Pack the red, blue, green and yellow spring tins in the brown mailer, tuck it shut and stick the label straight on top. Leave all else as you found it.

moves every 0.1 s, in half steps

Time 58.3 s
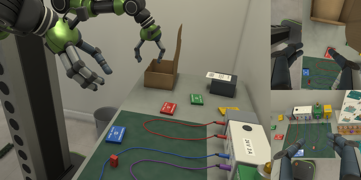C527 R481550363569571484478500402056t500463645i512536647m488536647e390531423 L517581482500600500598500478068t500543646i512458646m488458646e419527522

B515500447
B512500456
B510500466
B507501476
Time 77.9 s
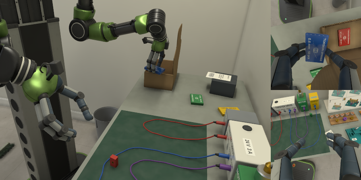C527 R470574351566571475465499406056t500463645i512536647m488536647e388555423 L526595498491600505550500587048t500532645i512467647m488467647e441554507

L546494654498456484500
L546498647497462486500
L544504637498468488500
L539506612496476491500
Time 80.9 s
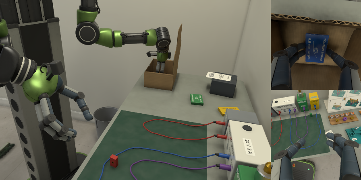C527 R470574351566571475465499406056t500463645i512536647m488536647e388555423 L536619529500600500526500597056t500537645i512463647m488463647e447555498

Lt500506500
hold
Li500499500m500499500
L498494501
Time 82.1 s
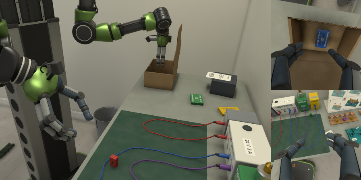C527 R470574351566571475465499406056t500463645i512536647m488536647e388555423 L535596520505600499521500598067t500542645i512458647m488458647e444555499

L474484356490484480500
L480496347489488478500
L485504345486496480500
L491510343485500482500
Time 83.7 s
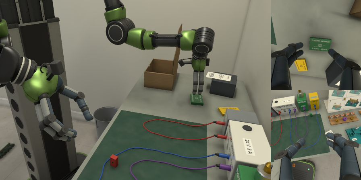C527 R470574351566571475465499406056t500463645i512536647m488536647e388555423 L570608472503600499514501599067t500542645i512458647m488458647e484552489

L529534532
L509520513
hold
hold
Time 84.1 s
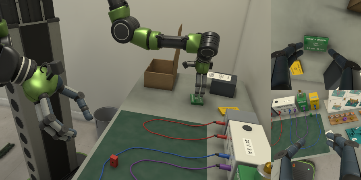C527 R470574351566571475465499406056t500463645i512536647m488536647e388555423 L573612474500600500514500599067t500542645i512458647m488458647e490550488

L498500501
hold
L498502501t500508501i500492500m500492500
L498506501t500516501i500484500m500484500
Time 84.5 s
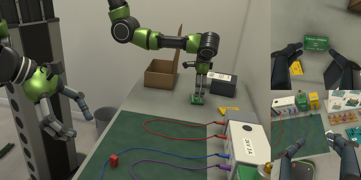C527 R470574351566571475465499406056t500463645i512536647m488536647e388555423 L573612474500600500514500599075t500547646i512454647m488454647e490550488

L498514501i500486500m500486500
L498520501
L498524501
L498526501
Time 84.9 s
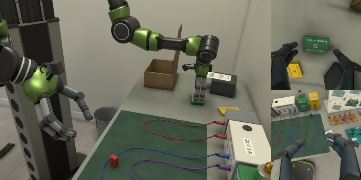C527 R470574351566571475465499406056t500463645i512536647m488536647e388555423 L573616474500600500514500599098t500558646i512443647m488443647e490550488

L498528501
L498528501
L497526499
L497524499
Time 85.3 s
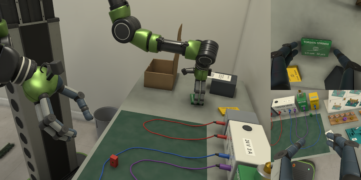C527 R470574351566571475465499406056t500463645i512536647m488536647e388555423 L573620474500600500514500599098t500558646i512443647m488443647e491550488

L499522498
L500518500
hold
hold
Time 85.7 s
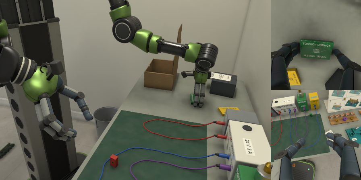C527 R470574351566571475465499406056t500463645i512536647m488536647e388555423 L573623474500600500514500599098t500558646i512443647m488443647e491549487

L498502501
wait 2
Lt500497500i500504500m500504500
Lt500489500i500512500m500512500
hold
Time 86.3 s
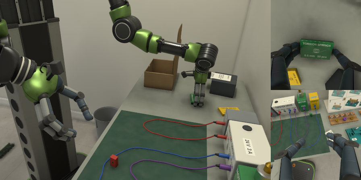C527 R470574351566571475465499406056t500463645i512536647m488536647e388555423 L573623474500600499514500599087t500553646i512448647m488449647e491549487

Lt500489500i500511500m500511500
Lt500496500i500504500m500504500
Lt500485499i500511500m500512500
Lt500475497i500519499m500520499
Lt500473497i500522499m500522499
Lt500472496i500525498m500526498
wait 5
L497498503
L497478503
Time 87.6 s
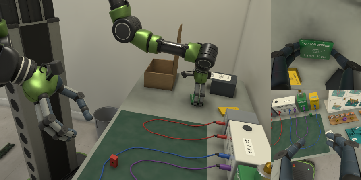C527 R470574351566571475465499406056t500463645i512536647m488536647e388555423 L573623474500600499514501599078t500548645i512452646m488452646e491549488

L494452502503502501500
L480418493507514508500
L457400482512528515500
L421408466517546515500
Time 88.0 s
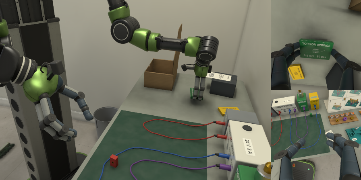C527 R470574351566571475465499406056t500463645i512536647m488536647e388555423 L570613473497600502520498598078t500548645i512452646m488452647e489550488

L388428455518562512500
L363448450514568508500
L348458456510566505500
L342462475506558504500
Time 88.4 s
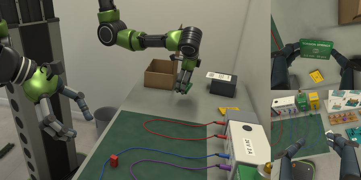C527 R470574351566571475465499406056t500463645i512536647m488536647e388555423 L551603466495599512552492585078t500548645i512452646m488452647e473554491

L343464498504548505500
L358466538502534506500
L380470578502518506500
L423476618501496504500
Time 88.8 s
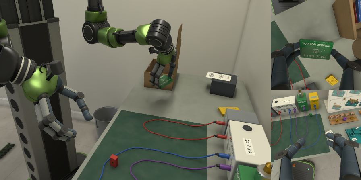C527 R470574351566571475465499406056t500463645i512536647m488536647e388555423 L529597469496599515569492572078t500548645i512452646m488452647e454556504

L465482642501478502500
L502488656497466499500
L521492659496458495500
L530494662495456491500
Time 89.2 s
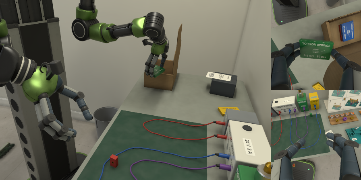C527 R470574351566571475465499406056t500463645i512536647m488536647e388555423 L525595492494599513558493581078t500548645i512452646m488452647e442554508

L533496663494454490500
L532498661491456488500
L532500655489458487500
L531504630489466489500
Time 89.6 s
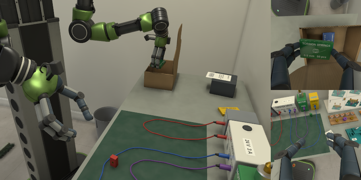C527 R470574351566571475465499406056t500463645i512536647m488536647e388555423 L531595517496600506537496593078t500548645i512452646m488452647e441554501

L527504599488476492500
L519504559
hold
L502500512499498498500
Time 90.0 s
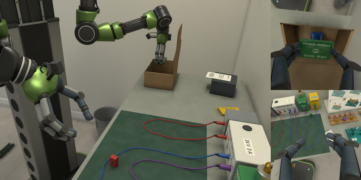C527 R470574351566571475465499406056t500463645i512536647m488536647e388555423 L534595529499600500527500596078t500548645i512452646m488452647e446555498

hold
hold
hold
L500516500
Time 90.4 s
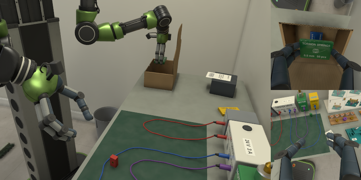C527 R470574351566571475465499406056t500463645i512536647m488536647e388555423 L534595530500600500526500596078t500548645i512452646m488452647e446555498

L500536500
L497560499
L498576501
L497580499
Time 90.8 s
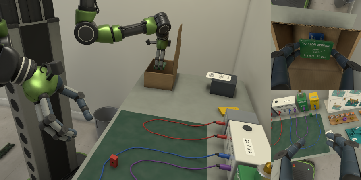C527 R470574351566571475465499406056t500463645i512536647m488536647e388555423 L535605530500600500526500597078t500548645i512452646m488452647e445555498

L498576501
L498562501
L498546501
L498526501
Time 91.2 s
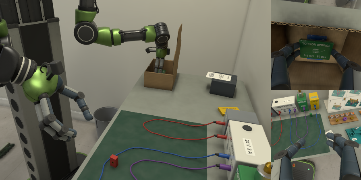C527 R470574351566571475465499406056t500463645i512536647m488536647e388555423 L535614530500600500526500597078t500548645i512452646m488452647e445555497

L498512501
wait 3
Lt500478498i500519499m500519499
Lt500493500i500506500m500506500
Lt500501500i500499500m500499500
Lt500502500i500498500m500498500
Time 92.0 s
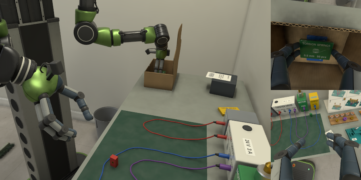C527 R470574351566571475465499406056t500463645i512536647m488536647e388555423 L534616530500600500526500596082t500550645i512451646m488451647e445555497

Lt500503500i500497500m500497500
Lt500503500i500496500m500496500
Lt500508500i500492500m500492500
Li500495500m500495500
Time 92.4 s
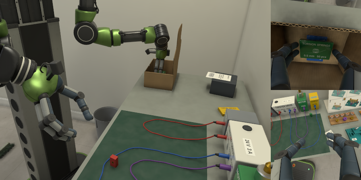C527 R470574351566571475465499406056t500463645i512536647m488536647e388555423 L534616530500600500526500596094t500556645i512445647m488445647e445555497

Lt500504500i500497500m500497500
hold
L498496501
L498474501
L498448501
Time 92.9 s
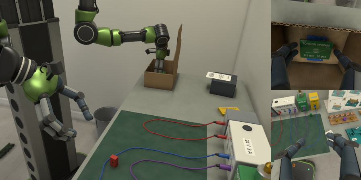C527 R470574351566571475465499406056t500463645i512536647m488536647e388555423 L534615530500600500526500596097t500558645i512443647m488443647e445555497

L497412499
L496392491502502499500
L486400454507510502500
L474424411510520505500
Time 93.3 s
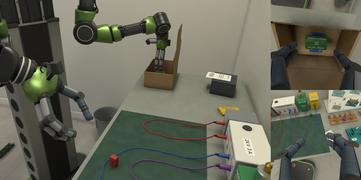C527 R470574351566571475465499406056t500463645i512536647m488536647e388555423 L534600528500600501527499596097t500558645i512443647m488443647e444555498

L464458373512530508500
L458484353507538508500
L455502344504542509500
L454510342497546510500
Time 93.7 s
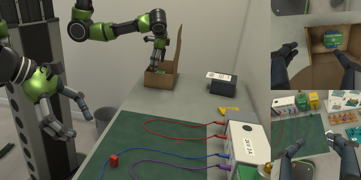C527 R470574351566571475465499406056t500463645i512536647m488536647e388555423 L528595506497600508545495589097t500558645i512443647m488443647e439554504

L454512342495548510500
L460514342492552512500
L482516342489554511500
L511518346488556509500
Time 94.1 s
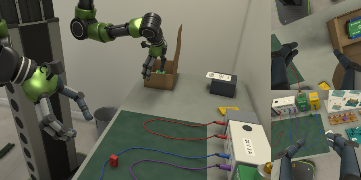C527 R470574351566571475465499406056t500463645i512536647m488536647e388555423 L523597481494600507567499574097t500558645i512443647m488443647e442554511

L554518361489552504500
L591516381491548499500
L626514409492540495500
L645512431495536491500
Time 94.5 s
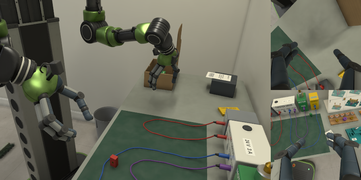C527 R470574351566571475465499406056t500463645i512536647m488536647e388555423 L534600461494600504585503553097t500558645i512443647m488443647e456556503

L655510453496532491500
L660510466498532490500
L664510475498532490500
L666512481499532492500
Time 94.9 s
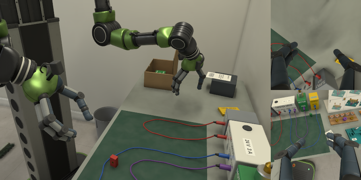C527 R470574351566571475465499406056t500463645i512536647m488536647e388555423 L559602454498600504593500537097t500558645i512443647m488443647e471555492

L667514483500534494500
L665514483499536496500
L664516480497538497500
L657520478494538500500
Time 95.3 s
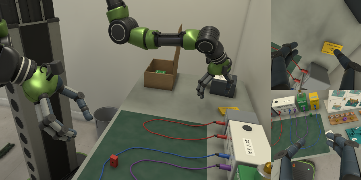C527 R470574351566571475465499406056t500463645i512536647m488536647e388555423 L585605451500600504598499518097t500558645i512443647m488443647e490549484

L622534483492532501500
L581546488494522500500
L541540495
hold
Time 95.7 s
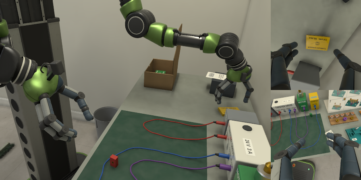C527 R470574351566571475465499406056t500463645i512536647m488536647e388555423 L601610449499600501600501505097t500558645i512443647m488443647e505541480

hold
hold
hold
hold
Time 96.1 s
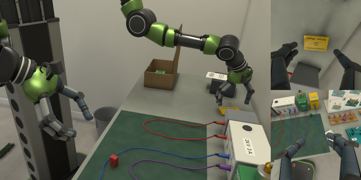C527 R470574351566571475465499406056t500463645i512536647m488536647e388555423 L602612448500600501600500504097t500558645i512443647m488443647e506541480

L498514501t500501500i500499500m500499500
L498528501
L498544501
L498550501
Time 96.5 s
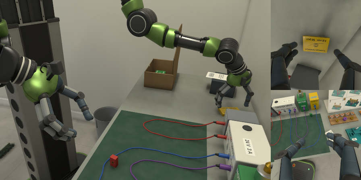C527 R470574351566571475465499406056t500463645i512536647m488536647e388555423 L602616448500600501600500504098t500559645i512443647m488443647e507540480

L498548501
L498538501
L496524501
hold
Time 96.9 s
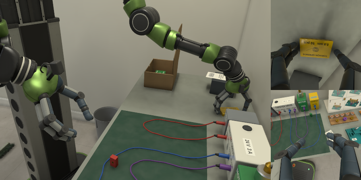C527 R470574351566571475465499406056t500463645i512536647m488536647e388555423 L602623448500600501600500504099t500559645i512443647m488443647e509539479

hold
hold
hold
Lt500495500i500504500m500504500
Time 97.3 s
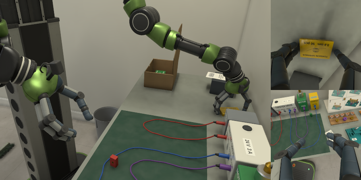C527 R470574351566571475465499406056t500463645i512536647m488536647e388555423 L602623448500600500600500504098t500559645i512443647m488443647e509539479

Lt500487500i500512500m500512500
Lt500487500i500512500m500512500
Lt500494500i500511500m500512500
Lt500499500i500501500m500501500
Lt500489500i500508501m500508501
Lt500477498i500516500m500516500
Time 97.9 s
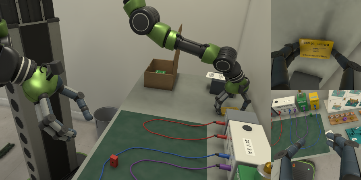C527 R470574351566571475465499406056t500463645i512536647m488536647e388555423 L602623448500600500600500504081t500549645i512450646m488450646e509539479

Lt500470496i500523499m500523499
Lt500472496
Lt500472495i500525498m500525498
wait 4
L498498501
L498478501
L496454501
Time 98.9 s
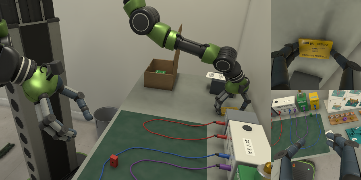C527 R470574351566571475465499406056t500463645i512536647m488536647e388555423 L602623449500600501600500504078t500546645i512450646m488450646e509539479

L480420497499492498500
L455402494499484496500
L413412491499472496500
L378438494499464496500
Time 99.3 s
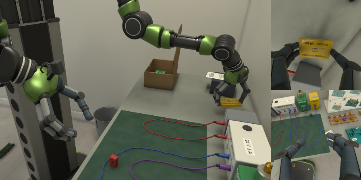C527 R470574351566571475465499406056t500463645i512536647m488536647e388555423 L597610448502600500599498510078t500546645i512450646m488450646e500544481

L354464499499460498500
L346478506500460500500
L343484516501462502500
L343486522501464504500
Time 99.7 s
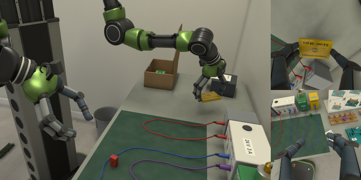C527 R470574351566571475465499406056t500463645i512536647m488536647e388555423 L574605448503600500595497531078t500546645i512450646m488450646e481552487

L344486530500468506500
L345486538501470508500
L349484548501470508500
L353484559504470509500
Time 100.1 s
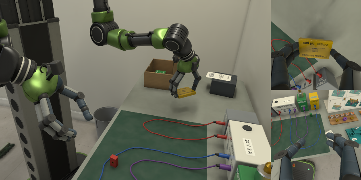C527 R470574351566571475465499406056t500463645i512536647m488536647e388555423 L549602453500600500588500547078t500546645i512450646m488450646e465556496

L361480573504468509500
L374478589505464509500
L396474609507458506500
L422474626508452503500
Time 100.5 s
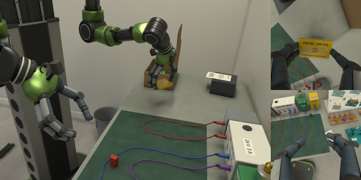C527 R470574351566571475465499406056t500463645i512536647m488536647e388555423 L528599465496600502578502563078t500546645i512450646m488450646e450555507

L459476642508448499500
L489480650507448497500
L515484655507448497500
L530490656507452495500
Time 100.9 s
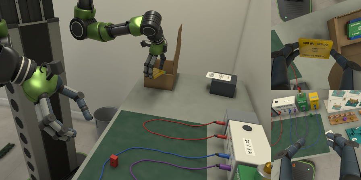C527 R470574351566571475465499406056t500463645i512536647m488536647e388555423 L524596488496600504557499582078t500546645i512450646m488450646e440553509

L538494655505454496500
L540496654502458495500
L537498653500464496500
L533502646498470494500
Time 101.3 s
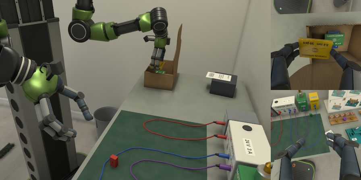C527 R470574351566571475465499406056t500463645i512536647m488536647e388555423 L530595512497600503536498593078t500546645i512450646m488450646e441554502

L528504622496478495500
L520504591496484495500
L513502555497492497500
L504500528
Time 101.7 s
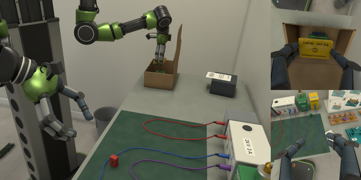C527 R470574351566571475465499406056t500463645i512536647m488536647e388555423 L534595528499600500526500596078t500546645i512450646m488450646e446555498

hold
hold
hold
L498522501
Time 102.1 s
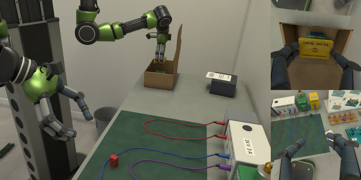C527 R470574351566571475465499406056t500463645i512536647m488536647e388555423 L534595529500600500526500597078t500546645i512450646m488450646e446555498

L498546501
L498572501
L498582501
L498576501
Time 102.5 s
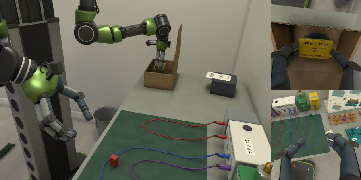C527 R470574351566571475465499406056t500463645i512536647m488536647e388555423 L534606530499600500526500596078t500546645i512450646m488450646e446555498

L498560501
L498536501
hold
hold
